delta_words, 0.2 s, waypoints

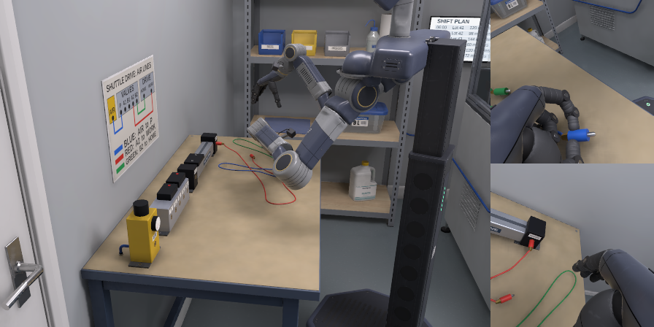R 84 499 1853, 0 100 0, -85 0 53, 96, tips 15 -12 123, 21 106 124, 4 106 125, -13 107 122, -28 104 102. L 180 713 1614, 29 93 -23, -50 -6 -87, 0, tips 17 -36 106, 26 -57 108, 6 -43 66, -9 -40 58, -21 -40 53. Base. Camera 725, 0 38 92, 100 0 0

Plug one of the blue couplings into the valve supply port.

R right 0 L left 8 up 20 near 10 ccw 5t503487492i496511493m500499498r500499498l500499498 B500500500
